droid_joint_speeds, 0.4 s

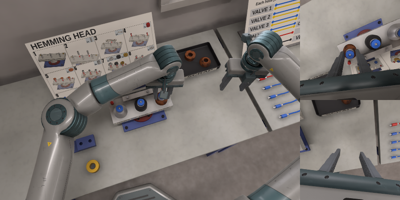R joints 114 72 -99 103 -79 102 -133, 519 -498 184, 0 0 -100, -27 -96 0, 66. L joints 96 -15 -81 65 92 -99 -110, 563 -229 148, 0 0 -100, 18 98 0, 38. Torso joints 641. Base. Camera 233 -95 959, 37 -9 -93, -24 -97 0

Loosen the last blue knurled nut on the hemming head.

[0.00, 0.00, 0.00, 0.00, 0.00, 0.00, 0.00, 0.49, 0.01, -0.01, 0.00, -0.03, 0.01, -0.01, -1.18, 0.82, -0.001, 0.000, 0.000, 0.000]
